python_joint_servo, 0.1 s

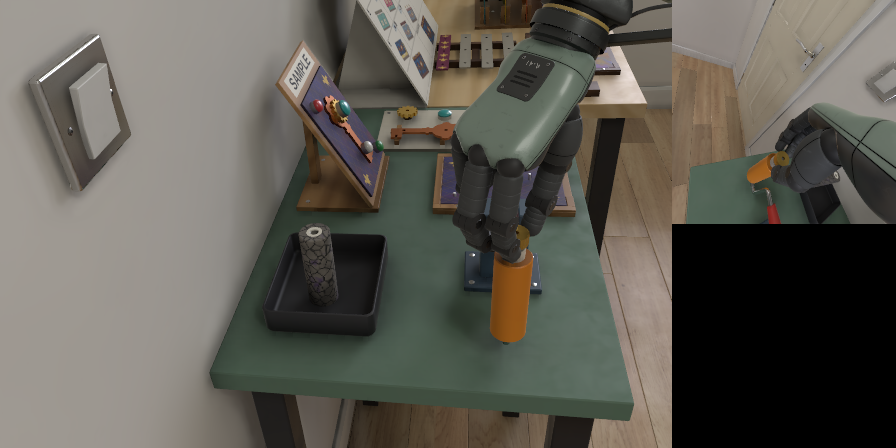R joints 5 11 101 27 -85 -44, 602 56 166, 1 -1 -100, 73 68 0, 23, tips 19 35 149, 31 77 150, 8 77 149, -13 51 70. Torso joints 782. Base. Camera 688 538 530, 13 -80 -58, -99 -9 -10
arm.servo_j([0.091, 0.189, 1.758, 0.464, -1.485, -0.777])
arm.gripper.move(0.023)
arm.move_thumb(0.019, 0.035, 0.149)
arm.move_index(0.031, 0.077, 0.150)
arm.move_middle(0.008, 0.077, 0.149)
arm.move_ring(-0.013, 0.051, 0.070)
torso.move(0.782)
base.move(0.000, 0.000, 0.000)

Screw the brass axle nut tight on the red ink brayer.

arm.servo_j([0.128, 0.288, 1.621, 0.600, -1.636, -1.087])
arm.gripper.move(0.024)
arm.move_thumb(0.019, 0.035, 0.148)
arm.move_middle(0.008, 0.078, 0.149)
arm.move_ring(-0.013, 0.050, 0.073)
